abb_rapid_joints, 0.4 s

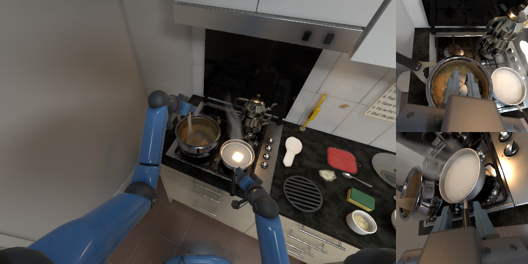R joints -1 -25 125 6 -45 37, 463 -196 201, 82 8 -57, -32 -76 -56, 42. L joints -9 32 93 23 -81 -25, 707 30 367, 58 -48 -66, -64 -77 0, 14. Torso joints 839. Base. Head 0 50. Camera 107 1 911, 64 0 -77, 0 -100 0
T_ROB_R: MoveAbsJ [-0.5,-24.8,125.0,5.6,-45.4,36.7], vmax, fine, tool0;
T_ROB_R: g_MoveTo 42.3;
T_ROB_L: MoveAbsJ [-9.1,31.9,92.9,22.5,-81.4,-25.1], vmax, fine, tool0;
T_ROB_L: g_MoveTo 13.6;
Set_torso [839.2];
Set_base [0.0,0.0,0.0];
Set_head [0.1,50.0];

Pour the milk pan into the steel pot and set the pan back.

T_ROB_L: MoveAbsJ [-16.3,29.3,97.4,17.5,-81.2,-18.9], vmax, fine, tool0;
T_ROB_L: g_MoveTo 0.2;
Set_head [0.2,49.9];
